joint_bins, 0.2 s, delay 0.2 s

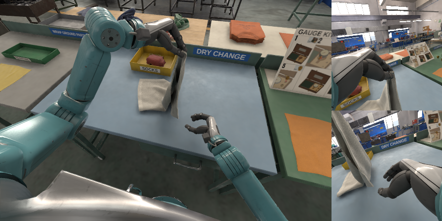R joints 8 19 -41 118 -9 -45 97, 444 -3 918, 31 79 -53, 93 -37 0, 34, tips 15 22 124, 21 72 125, 4 72 125. L joints 48 25 -21 119 47 -72 45, 528 77 1171, 21 -65 -73, -92 13 -38, 0, tips 15 -37 126, 22 -51 126, 3 -51 126. Torso joints 348. Base. Head 15 53. Camera 126 20 1395, 58 16 -80, 26 -97 0

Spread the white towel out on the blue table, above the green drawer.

128 127 128 127 127 128 128 91 128 128 128 128 128 128 128 128 128 128 128 128 128 128 128 128 0 128 128 128 128 128 128 128 128 128 128 128 128 128 128 128
